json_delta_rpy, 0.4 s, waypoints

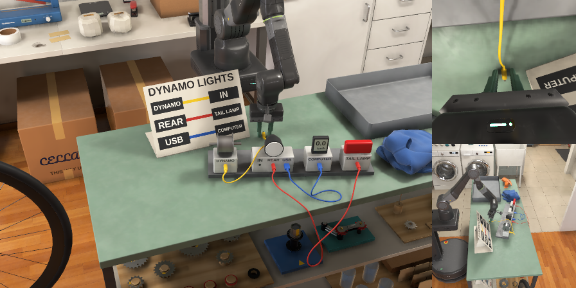R 508 -38 19, -14 4 -99, -28 -96 0, 26. Base. Camera 1861 -657 1041, -77 25 -59, 32 95 -1

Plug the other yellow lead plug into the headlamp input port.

{"arm": {"position": {"x": 0.0, "y": 0.0, "z": -6.0}, "grip": 0.00}, "base": {"forward": -0.2, "left": 0.0, "turn_left": 0.0}}
